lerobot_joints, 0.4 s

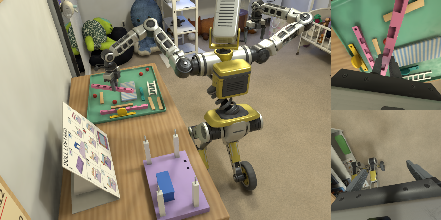R joints -5 115 28 116 -58 97 -145, 320 -338 220, 0 0 -100, 0 -100 0, 110. L joints 128 20 95 98 55 70 -52, 195 605 120, 1 0 -100, 84 -54 1, 19. Torso joints 236. Base. Camera -1166 562 913, 79 -14 -60, -23 -97 -8
{"right_j1.pos": -4.6, "right_j2.pos": 114.9, "right_j3.pos": 27.5, "right_j4.pos": 116.0, "right_j5.pos": -57.8, "right_j6.pos": 97.4, "right_j7.pos": -144.7, "right_grip.pos": 100, "left_j1.pos": 128.3, "left_j2.pos": 19.6, "left_j3.pos": 95.0, "left_j4.pos": 97.6, "left_j5.pos": 55.3, "left_j6.pos": 69.7, "left_j7.pos": -51.9, "left_grip.pos": 17, "t1.pos": 236.5, "forward.pos": 0.0, "left.pos": 0.0, "turn_left.pos": 0.0}

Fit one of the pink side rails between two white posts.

{"right_j1.pos": -4.6, "right_j2.pos": 114.8, "right_j3.pos": 27.5, "right_j4.pos": 116.0, "right_j5.pos": -57.8, "right_j6.pos": 97.4, "right_j7.pos": -144.7, "right_grip.pos": 100, "left_j1.pos": 130.6, "left_j2.pos": 21.9, "left_j3.pos": 79.1, "left_j4.pos": 107.9, "left_j5.pos": 55.6, "left_j6.pos": 74.0, "left_j7.pos": -37.9, "left_grip.pos": 0, "t1.pos": 236.5, "forward.pos": -0.3, "left.pos": 0.0, "turn_left.pos": 0.0}
